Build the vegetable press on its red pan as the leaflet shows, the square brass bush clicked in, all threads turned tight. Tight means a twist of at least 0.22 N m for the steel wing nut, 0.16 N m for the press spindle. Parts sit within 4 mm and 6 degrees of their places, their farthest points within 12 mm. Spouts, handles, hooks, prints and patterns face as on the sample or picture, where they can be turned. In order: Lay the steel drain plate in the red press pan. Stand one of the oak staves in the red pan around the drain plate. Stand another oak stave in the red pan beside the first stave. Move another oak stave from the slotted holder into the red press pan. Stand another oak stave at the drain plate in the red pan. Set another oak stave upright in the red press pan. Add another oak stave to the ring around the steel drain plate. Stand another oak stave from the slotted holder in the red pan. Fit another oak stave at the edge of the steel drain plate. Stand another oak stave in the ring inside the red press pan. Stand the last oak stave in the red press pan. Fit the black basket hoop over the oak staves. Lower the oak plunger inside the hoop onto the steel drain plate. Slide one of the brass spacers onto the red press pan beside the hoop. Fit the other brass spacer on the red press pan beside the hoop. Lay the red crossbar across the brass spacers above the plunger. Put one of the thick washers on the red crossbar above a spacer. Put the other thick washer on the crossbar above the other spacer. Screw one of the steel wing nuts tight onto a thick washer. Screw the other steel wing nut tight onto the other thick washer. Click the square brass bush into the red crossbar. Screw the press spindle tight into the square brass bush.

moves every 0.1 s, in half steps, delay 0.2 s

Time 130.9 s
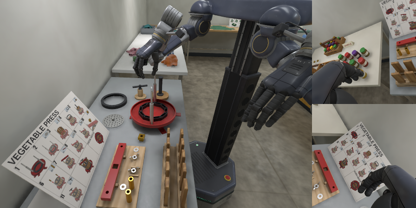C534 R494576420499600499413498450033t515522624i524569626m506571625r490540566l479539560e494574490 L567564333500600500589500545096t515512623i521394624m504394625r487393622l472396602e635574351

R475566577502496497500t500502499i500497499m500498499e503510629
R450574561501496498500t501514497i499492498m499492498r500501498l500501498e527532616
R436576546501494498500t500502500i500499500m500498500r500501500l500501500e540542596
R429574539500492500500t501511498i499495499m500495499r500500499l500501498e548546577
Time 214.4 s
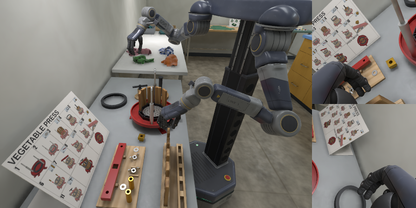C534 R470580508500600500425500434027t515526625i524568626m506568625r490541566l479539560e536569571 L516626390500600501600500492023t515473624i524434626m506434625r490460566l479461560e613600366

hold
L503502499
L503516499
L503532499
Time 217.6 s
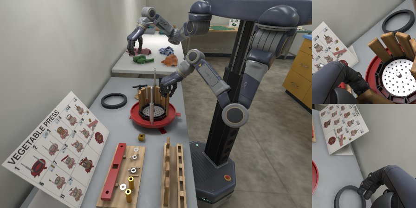C534 R470580508500600500425500434027t515526625i524568626m506568625r490541566l479539560e536569571 L517615442500600500600500494007t515465624i524443625m507443625r490457556l478459551e577602380

L503500543
L502502526
L502508511
L503512502
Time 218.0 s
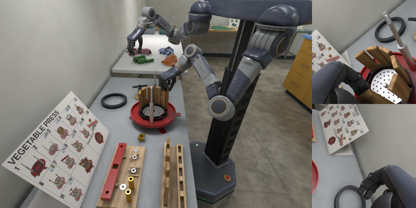C534 R470580508500600500425500434027t515526625i524568626m506568625r490541566l479539560e536569571 L517614456500600500600500494007t515465624i524443625m507443625r490457556l478459551e566599388

hold
L503502499
hold
hold
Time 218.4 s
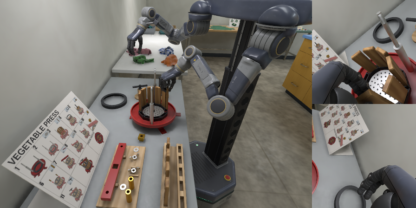C534 R470580508500600500425500434027t515526625i524568626m506568625r490541566l479539560e536569571 L517616457500600500600500494007t515465624i524443625m507443625r490457556l478459551e567600389

L498500499
L496502499
L498508499
L503512499
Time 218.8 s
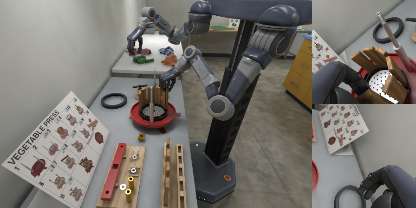C534 R470580508500600500425500434027t515526625i524568626m506568625r490541566l479539560e536569571 L517616457500600500600500493007t515465624i524443625m507443625r490457556l478459551e567600389

L503514499
L503514499
L503514499
L503516499
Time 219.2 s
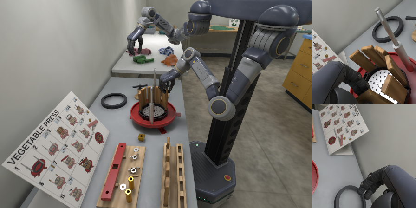C534 R470580508500600500425500434027t515526625i524568626m506568625r490541566l479539560e536569571 L516619457500600500600500493007t515465624i524443625m507443625r490457556l478459551e568601388

L504518498
L504518498501502503500
L506518499
L507518497501502503500
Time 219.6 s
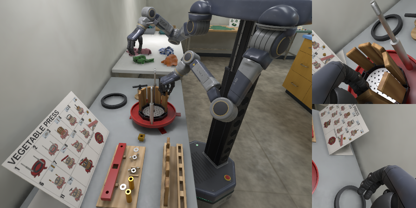C534 R470580508500600500425500434027t515526625i524568626m506568625r490541566l479539560e536569571 L516623457500600500600500493007t515465624i524443625m507443625r490457556l478459551e572603388

hold
L503502499502500501500
hold
hold
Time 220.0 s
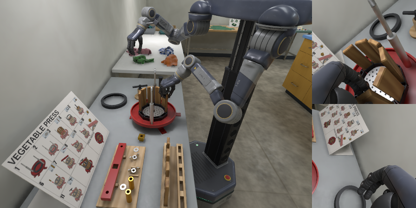C534 R470580508500600500425500434027t515526625i524568626m506568625r490541566l479539560e536569571 L517626457498600500600502492007t515465624i524443625m507443625r490457556l478459551e575604387

Lt501486495i499507497m499507497
L503496499t500495499i500502499m500502499
Lt500501500i500499500m500499500
L503496499t500502500i500498500m500498500
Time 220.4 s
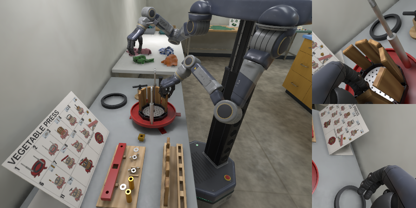C534 R470580508500600500425500434027t515526625i524568626m506568625r490541566l479539560e536569571 L516626457498600501600502492007t515465624i524443625m507443625r490457556l478459551e575604387

L503496499t500503500i500497500m500497500
L503492499t500504500i500496500m500496500
L503478499t500505500i500494500m500493500r500502504l500501504
L502464497t500503500i500495500l500501503e475486498
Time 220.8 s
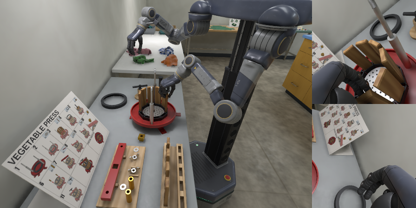C534 R470580508500600500425500434027t515526625i524568626m506568625r490541566l479539560e536569571 L516626457498600501600502492012t515468624i524441625m507441625r490457556l478459551e575604387

L502464489i500496500r500502507l501502506e478486493
L503470481r500500504l500500503
L504478454r500500504l500500503
L502484427r500500502l500500502
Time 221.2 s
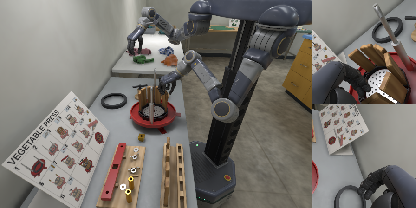C534 R470580508500600500425500434027t515526625i524568626m506568625r490541566l479539560e536569571 L516620456498600501600502492022t515472624i524435625m507434625r490459560l478460554e571602387

L502488406r500500502e558504452
L503490394499500497500r500500502e565500449
L501496390l501500501e570498452
L498502391r500501501
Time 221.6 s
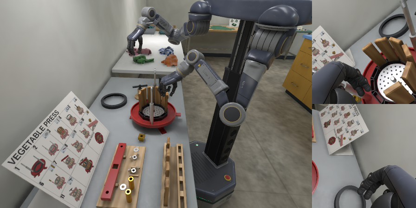C534 R470580508500600500425500434027t515526625i524568626m506568625r490541566l479539560e536569571 L516616442498600501600502492023t515472624i524434625m507434625r490459564l478460558e579602379

L498508391498500499500r500501501l501500501
L498514391
L498520391e564492475
L498522394
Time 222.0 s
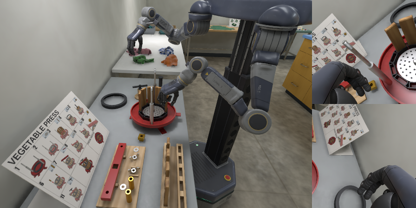C534 R470580508500600500425500434027t515526625i524568626m506568625r490541566l479539560e536569571 L516617415500600501600500492023t515472624i524434625m507434625r490460566l479460559e599602370

L499522399
L501520405
L500518416
L500516431
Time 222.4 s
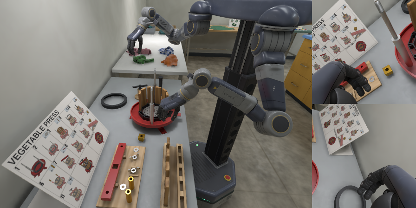C534 R470580508500600500425500434027t515526625i524568626m506568625r490541566l479539560e536569571 L515621395500600501600500492023t515472624i524434625m507434625r490460566l479461559e608601367

L501514443
L503510456e510488488
L503508471
L503506481
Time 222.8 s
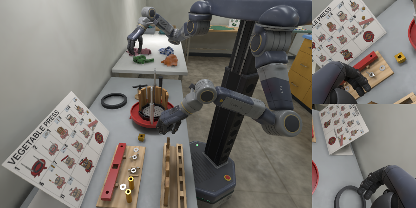C534 R470580508500600500425500434027t515526625i524568626m506568625r490541566l479539560e536569571 L515625378500600500600500492023t515472624i524434625m507434625r490460566l479461559e614598364

L502504489
hold
hold
hold
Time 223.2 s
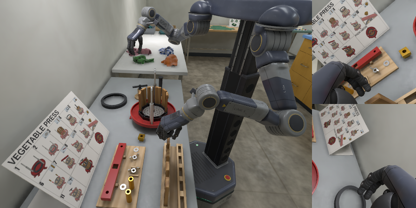C534 R470580508500600500425500434027t515526625i524568626m506568625r490541566l479539560e536569571 L515626375500600500600500492023t515472624i524434625m507434625r490460566l479461559e615598364

hold
hold
L501500503
hold
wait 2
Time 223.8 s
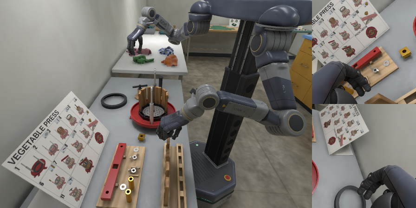C534 R470580508500600500425500434027t515526625i524568626m506568625r490541566l479539560e536569571 L515626375500600500600500492023t515472624i524434625m507434625r490460566l479461559e615598364

L503516499
L503534499
L503540499
L502536501t500497500i500503500m500504500
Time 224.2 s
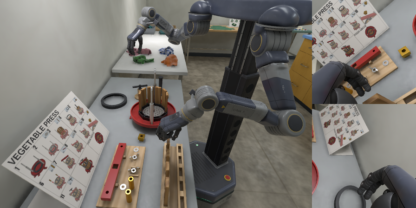C534 R470580508500600500425500434027t515526625i524568626m506568625r490541566l479539560e536569571 L515629375500600500600500492023t515472624i524434625m507434625r490460566l479461559e615598365

L503522499t500496500i500504500m500505500
L503508499i500504500m500505500
L503502499t500497500i500504500m500505500
L502502501t500497500i500504500m500505500
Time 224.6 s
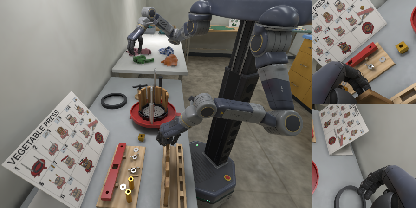C534 R470580508500600500425500434027t515526625i524568626m506568625r490541566l479539560e536569571 L515635375500600500600500492017t515469624i524437625m507438625r490460566l479461559e616601368

Lt500497500i500504500m500505500
L500502500t500496500i500505500m500505500
L503500499t500501500i500505500m499500500
L503496499i500503500
